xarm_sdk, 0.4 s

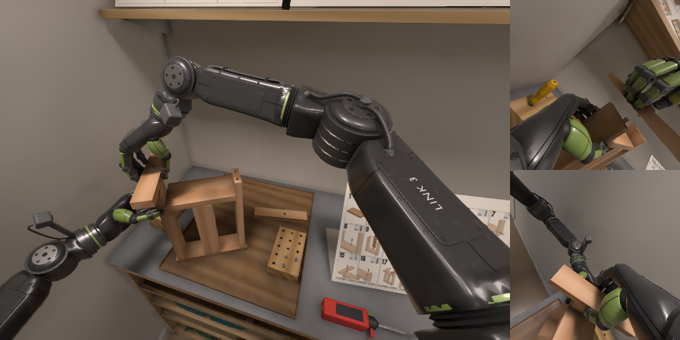R 505 129 348, -2 3 -100, 2 100 3, 34, tips 15 22 124, 21 71 125, 5 71 126, -12 71 122, -28 67 109. L 515 138 253, 0 -100 0, -100 0 -1, 53, tips 15 -14 124, 21 -82 125, 4 -82 125, -13 -82 121, -27 -77 109. Base. Head -13 38. Camera 108 -17 640, 77 -18 -61, -22 -98 0
right.set_servo_cartesian([504.6, 128.7, 348.2, 178.3, -1.2, 178.7])
right.set_gripper_position(298)
right.move_thumb(14.8, 22.3, 124.0)
right.move_index(21.5, 70.8, 125.3)
right.move_middle(4.8, 71.1, 125.5)
right.move_ring(-12.2, 71.1, 121.9)
right.move_little(-28.3, 66.5, 108.9)
left.set_servo_cartesian([514.6, 138.2, 252.6, -62.7, -89.6, 152.8])
left.set_gripper_position(470)
left.move_thumb(15.3, -13.9, 124.1)
left.move_index(20.9, -81.8, 125.3)
left.move_middle(3.9, -82.2, 125.4)
left.move_ring(-12.6, -82.4, 121.2)
left.move_little(-27.4, -77.2, 109.1)
base.move(0.0, 0.0, 0.0)
head.move(-12.7, 37.7)

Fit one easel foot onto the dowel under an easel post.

right.set_servo_cartesian([504.6, 128.2, 346.4, 178.3, -1.3, 179.0])
right.set_gripper_position(165)
right.move_thumb(17.3, 62.3, 108.0)
right.move_index(19.9, 48.4, 118.2)
right.move_middle(4.5, 58.8, 121.8)
right.move_ring(-12.5, 64.6, 119.8)
right.move_little(-27.2, 66.1, 108.9)
left.set_servo_cartesian([514.9, 138.5, 251.7, -65.7, -89.8, 155.9])
left.set_gripper_position(339)
left.move_thumb(18.9, -65.9, 103.1)
left.move_index(20.2, -51.8, 118.3)
left.move_middle(4.6, -64.2, 121.2)
left.move_ring(-12.4, -74.4, 120.1)
left.move_little(-27.5, -77.0, 109.1)
base.move(-0.2, 0.0, 0.0)
